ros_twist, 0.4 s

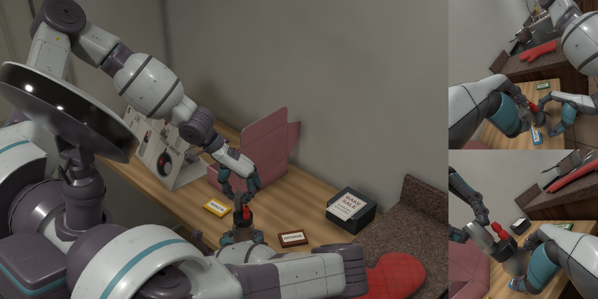R 584 105 68, 73 56 -38, 61 -79 0, 59, tips 21 16 153, 30 96 155, 6 96 155. L 592 131 215, 1 1 -100, -53 85 0, 23, tips 22 -37 153, 34 -80 155, 9 -80 155. Base. Camera -280 -701 1299, 56 57 -60, 69 -72 -3

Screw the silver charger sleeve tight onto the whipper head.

right_twist: {linear: {x: 0.000, y: 0.000, z: 0.000}, angular: {x: 0.00, y: 0.00, z: 0.00}}
right_gripper: {position: 0.045}
right_thumb: {thumb_x: 0.000, thumb_y: 0.000, thumb_z: 0.000}
right_index: {index_x: 0.000, index_y: 0.000, index_z: 0.000}
right_middle: {middle_x: 0.000, middle_y: 0.000, middle_z: 0.000}
left_twist: {linear: {x: -0.001, y: -0.001, z: 0.001}, angular: {x: 0.00, y: 0.01, z: -0.48}}
left_gripper: {position: 0.008}
left_thumb: {thumb_x: 0.000, thumb_y: 0.000, thumb_z: 0.000}
left_index: {index_x: 0.000, index_y: 0.000, index_z: 0.000}
left_middle: {middle_x: 0.000, middle_y: 0.000, middle_z: 0.000}
cmd_vel: {linear: {x: 0.000, y: 0.000}, angular: {z: 0.000}}
